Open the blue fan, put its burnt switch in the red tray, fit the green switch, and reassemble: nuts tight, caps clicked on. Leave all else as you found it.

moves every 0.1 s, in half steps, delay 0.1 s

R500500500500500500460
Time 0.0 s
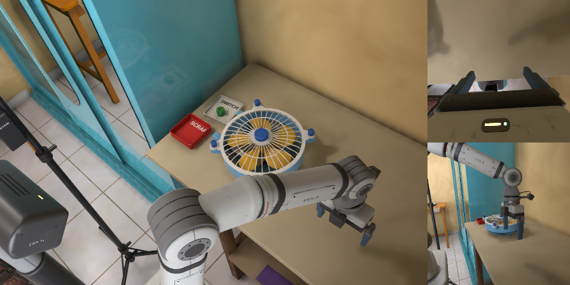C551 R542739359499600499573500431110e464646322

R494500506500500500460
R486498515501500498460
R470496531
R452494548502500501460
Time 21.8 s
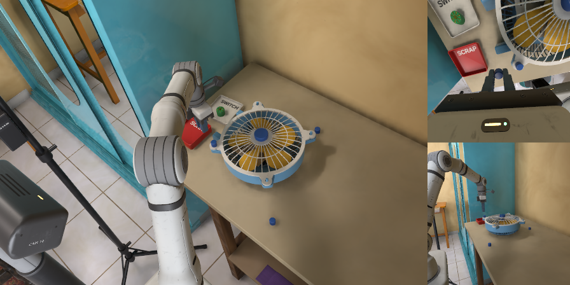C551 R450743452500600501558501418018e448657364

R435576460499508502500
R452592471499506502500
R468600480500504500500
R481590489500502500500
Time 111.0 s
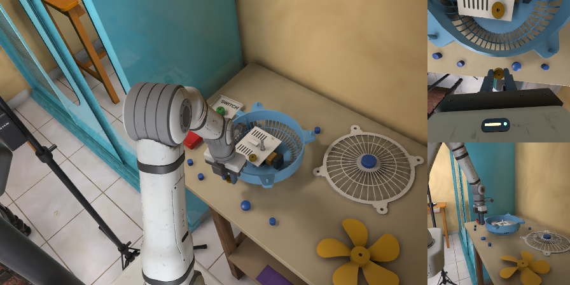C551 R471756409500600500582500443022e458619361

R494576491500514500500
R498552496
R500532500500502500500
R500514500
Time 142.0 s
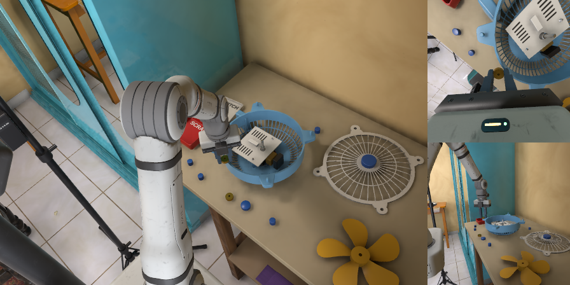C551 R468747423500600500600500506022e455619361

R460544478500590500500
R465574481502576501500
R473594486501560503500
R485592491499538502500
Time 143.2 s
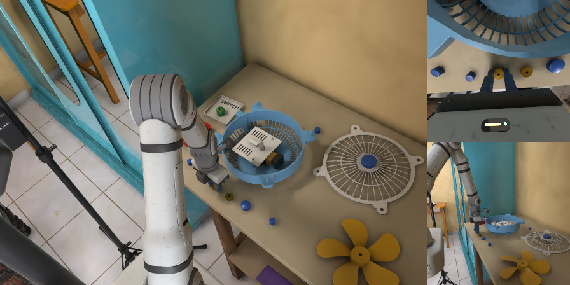C551 R458774417500600500573500432022e453631379

hold
hold
hold
hold
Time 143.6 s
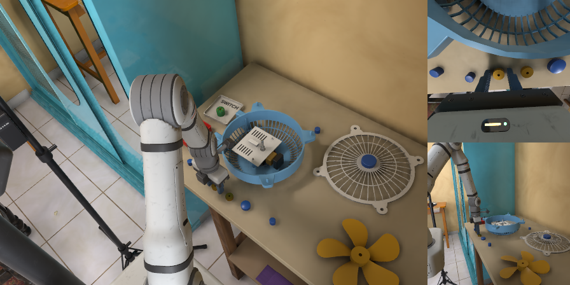C551 R458775417500600500573500432037e453631379

R500492500
R501478498
R502456501500502500500
R503430502500506500500
R512410512500518500493
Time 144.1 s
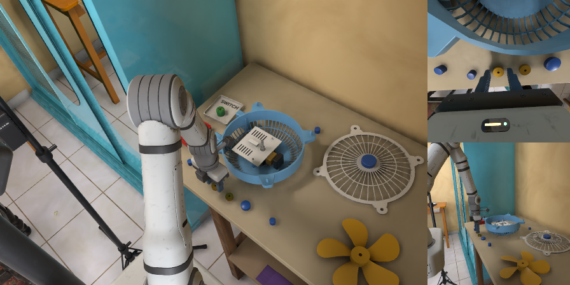C551 R458770417500600500573500431037e453628375

R527404526500534500500
R542416542499556502500
R556436555499574502500
R565460563500586500500
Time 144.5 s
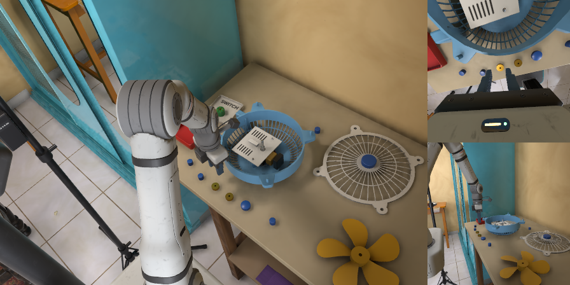C551 R463751422500600501554501416030e454620364

R567480567500590500500
R567494567500590500500
R567502567500590500500
R565506563500586500500
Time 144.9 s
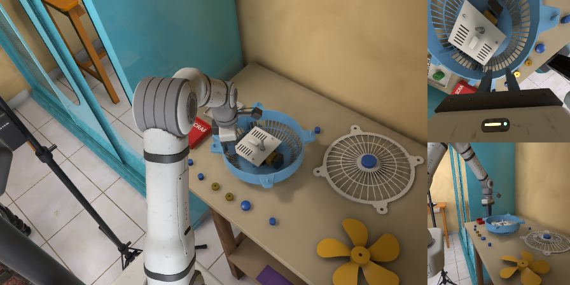C551 R477746436500600500493500400030e460624369

R558508559502582501500
R546512547502566501500
R531516530500542500500
R517514515501522498500
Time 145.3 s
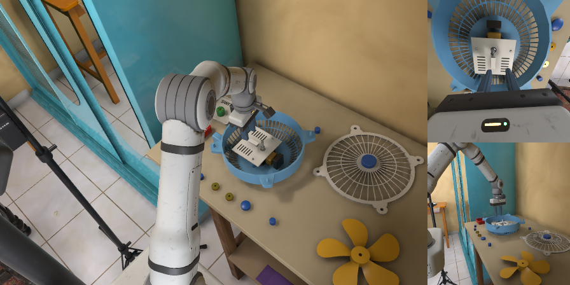C551 R489748448499600500439500420030e466632377

R506508506501508498500
hold
hold
R498512499
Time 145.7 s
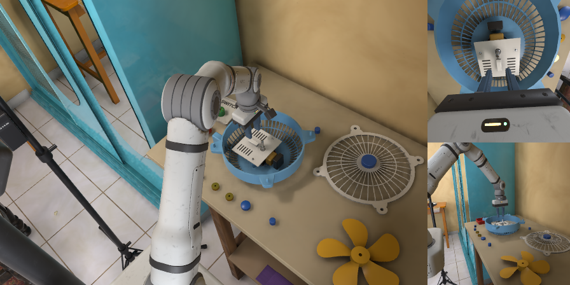C551 R492750450500600500432500427030e468634379

R498528499
R500550500
R500560500
R500552500
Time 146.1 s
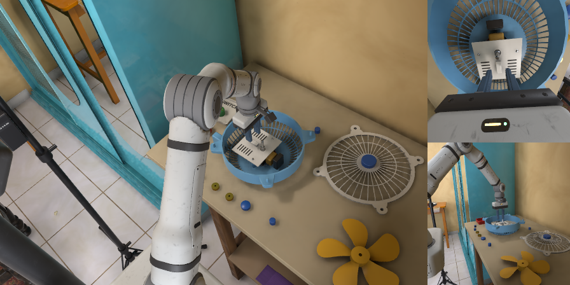C551 R491755450500600500432500427030e468637382

R500534500
R500518500
hold
hold
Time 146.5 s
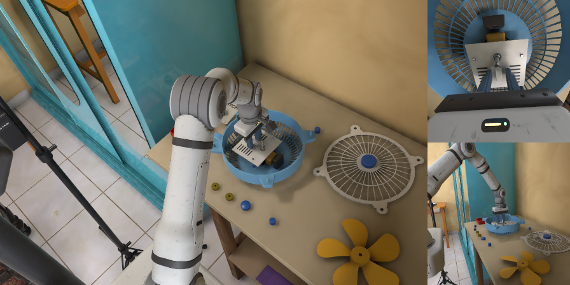C551 R492764450500600500432500427030e470641385

R498498499500500500470
hold
hold
hold
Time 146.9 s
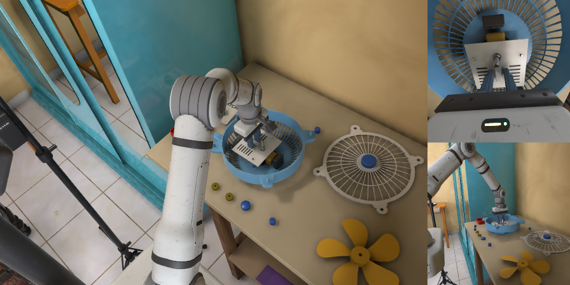C551 R491764450500600500432500427018e470641385

hold
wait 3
R501498498
R500486500
R500470500
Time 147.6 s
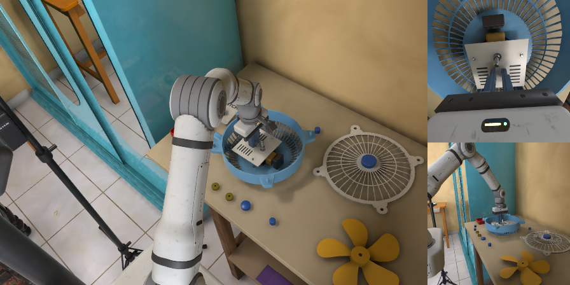C551 R491764449500600500432500427013e470641385

R500448500
R501436498
R500440500
R500458500
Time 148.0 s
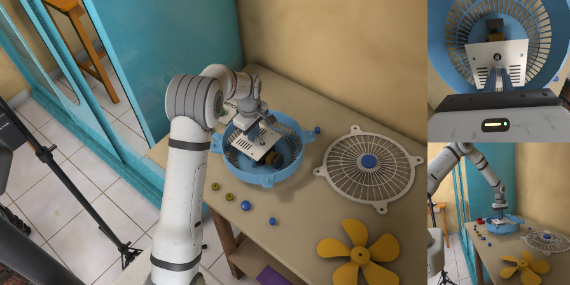C551 R492754450500600500432500427013e468636381

R500478500
hold
hold
hold
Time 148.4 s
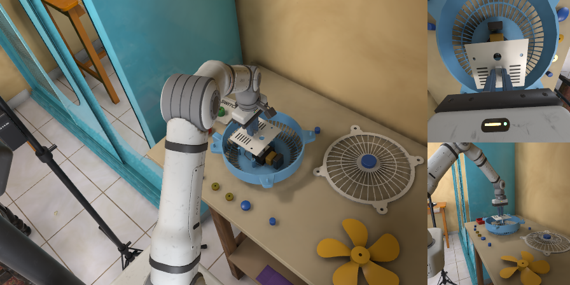C551 R492748449500600500432500427013e468634379

R505494491
R512488480
R529484457
R545488434
R557492418
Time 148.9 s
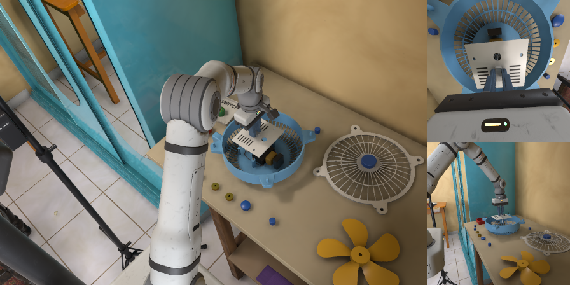C551 R494747445500600500432500427013e469631376

R560496410
R561498408
R562498409
R562498409
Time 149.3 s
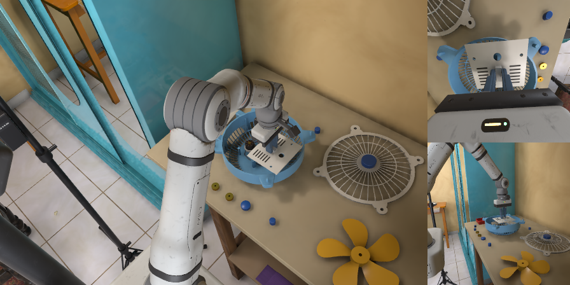C551 R506746427500600501432500427013e473625365

R561500408
R558500413
R552500422
R540502442498502499500
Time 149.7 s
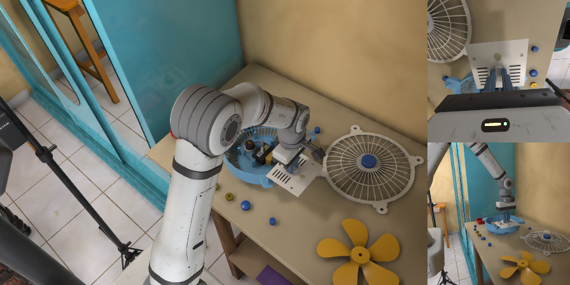C551 R519746408500600501432500427013e478621355

R526508462
R514528481
R506554490
R505582496
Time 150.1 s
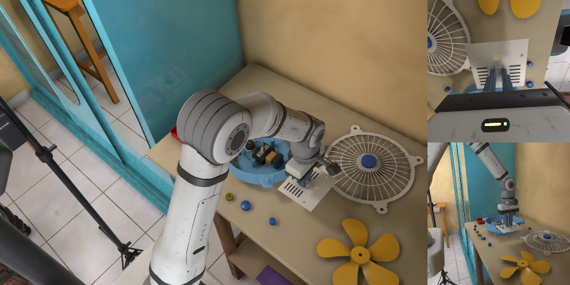C551 R525748398500600500431500427013e481621352

R502596497
R501590498
R501572498
R500548500
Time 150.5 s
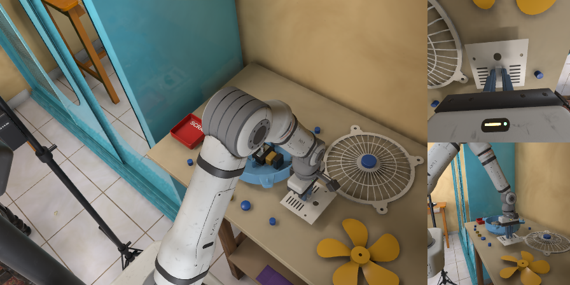C551 R525766398500600500431500427013e490630361

R500528500
R498512499
hold
R500502500
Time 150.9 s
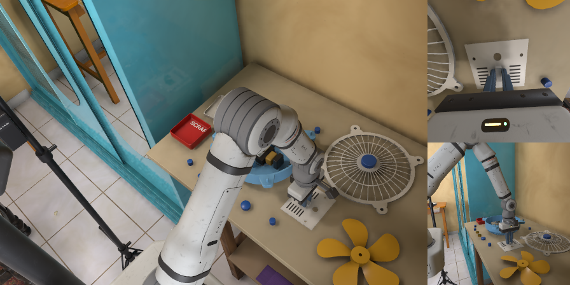C551 R525773398500600500431500427013e493634364

hold
R500502500500500500517
hold
hold
hold
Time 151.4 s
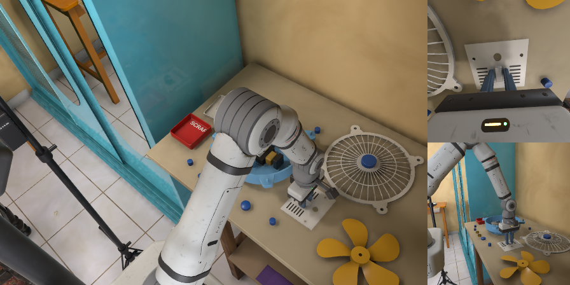C551 R525774398500600500431500427025e493634364

R500498500
R500486500
R499470502
R495440504
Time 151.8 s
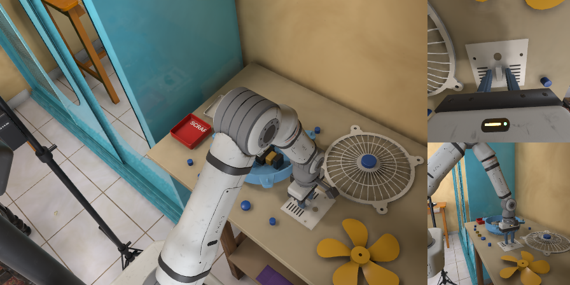C551 R525772398500600500431500427030e493634364

R491418511500500500512
R481408528
R466414547
R452432567
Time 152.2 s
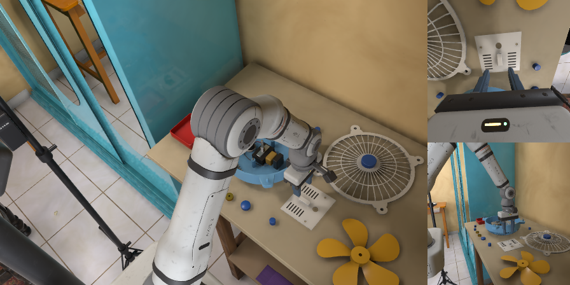C551 R523755402500600500431500427042e485626358

R442452580
R437472588
R435486591
R435496591502498501500
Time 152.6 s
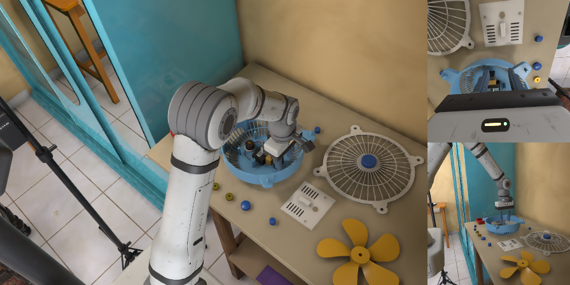C551 R511746419500600500431500427042e476623360

R435500591
R435502591
R435504591
R438508586
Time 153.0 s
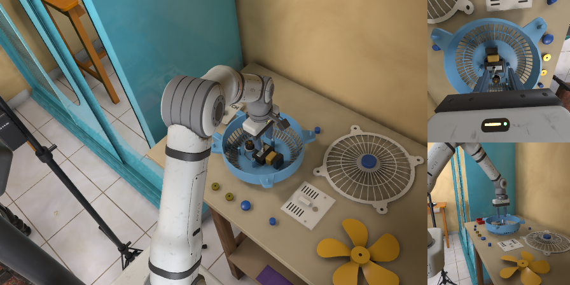C551 R497746439500600500432500427042e470628370

R445514574
R463516553
R480518530
R493510512
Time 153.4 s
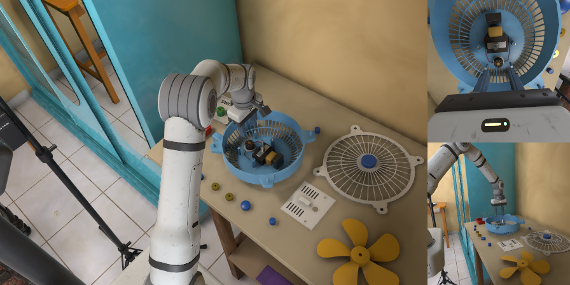C551 R488749453500600500432500427042e466634380

hold
hold
hold
R500500500
